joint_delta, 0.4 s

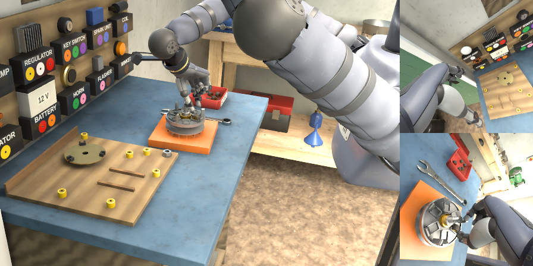R joints 116 14 -126 79 122 -109 149, 493 -160 107, -30 8 -95, -25 -97 0, 15, tips 15 26 124, 15 68 126, 7 43 74, -10 40 66, -21 39 60. L joints 125 21 -75 66 -100 104 -132, 580 118 444, 0 0 -100, -100 -9 0, 96, tips 15 12 123, 21 -106 124, 4 -106 125, -13 -107 122, -28 -104 102. Torso joints 605. Base. Camera 330 877 570, 12 -88 -46, -98 -17 6

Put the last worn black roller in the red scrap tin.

R480500496500498519524494t500504501i500494500m500500500r500500500l500500500 L500500500499500500500500 B500500500
